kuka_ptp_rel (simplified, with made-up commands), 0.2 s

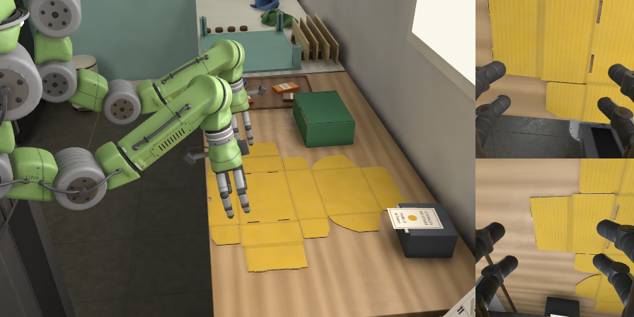R joints -23 -28 78 66 116 139 57, 464 -82 1029, 18 -12 -98, 4 99 -11, 84, tips 18 -53 147, 18 47 147, -18 47 147, -18 -47 147. L joints 12 -13 58 68 45 -132 127, 510 299 982, 14 8 -99, 2 -100 -8, 94, tips 18 57 147, 18 -53 147, -18 -53 147, -18 53 147. Torso joints 815. Base. Camera 412 -963 1711, 5 84 -55, 100 -9 -3

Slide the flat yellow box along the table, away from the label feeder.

R: PTP_REL {A1 1.58, A2 9.18, A3 -5.64, A4 -4.58, A5 1.93, A6 -6.43, A7 3.36}
R: GRIP(73.5)
R: SET_thumb({thumb_x 0.0, thumb_y 4.8, thumb_z -0.1})
R: SET_index({index_x 0.0, index_y -1.0, index_z -0.1})
R: SET_middle({middle_x 0.0, middle_y -1.0, middle_z -0.1})
R: SET_ring({ring_x 0.0, ring_y 1.0, ring_z -0.1})
L: PTP_REL {A1 0.27, A2 6.18, A3 -4.19, A4 -1.34, A5 -5.89, A6 6.50, A7 -4.38}
L: GRIP(78.6)
L: SET_thumb({thumb_x 0.0, thumb_y -5.7, thumb_z 0.1})
L: SET_index({index_x 0.0, index_y 6.9, index_z 0.0})
L: SET_middle({middle_x 0.0, middle_y 6.9, middle_z 0.0})
L: SET_ring({ring_x 0.0, ring_y -6.9, ring_z 0.0})
SET_torso({t1 1.2})
